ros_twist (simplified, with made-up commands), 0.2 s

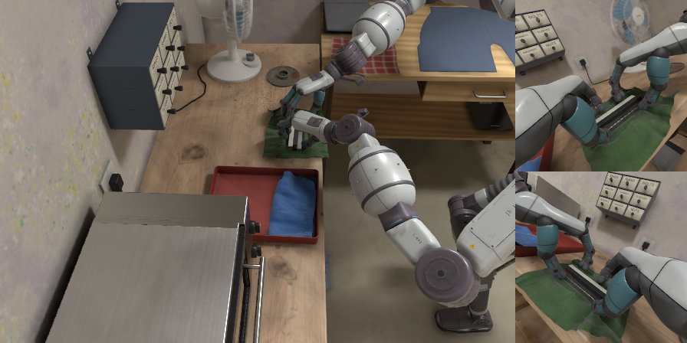R 711 -169 854, 31 33 -89, 85 32 42, 44, tips 21 26 154, 30 90 155, 6 90 155. L 713 -74 857, 31 -33 -89, -86 31 -41, 44, tips 21 -26 153, 30 -90 154, 6 -90 154. Base. Camera 700 984 1855, 9 -67 -74, -100 -9 -4

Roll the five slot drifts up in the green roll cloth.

right_twist: {linear: {x: 0.014, y: 0.000, z: 0.000}, angular: {x: 0.00, y: 0.00, z: 0.00}}
right_gripper: {position: 0.044}
right_thumb: {thumb_x: 0.000, thumb_y: 0.000, thumb_z: 0.000}
right_index: {index_x: 0.000, index_y: 0.000, index_z: 0.000}
right_middle: {middle_x: 0.000, middle_y: 0.000, middle_z: 0.000}
left_twist: {linear: {x: 0.010, y: 0.003, z: 0.002}, angular: {x: 0.00, y: 0.00, z: 0.00}}
left_gripper: {position: 0.044}
left_thumb: {thumb_x: 0.000, thumb_y: 0.000, thumb_z: 0.000}
left_index: {index_x: 0.000, index_y: 0.000, index_z: 0.000}
left_middle: {middle_x: 0.000, middle_y: 0.000, middle_z: 0.000}
cmd_vel: {linear: {x: 0.000, y: 0.000}, angular: {z: 0.00}}
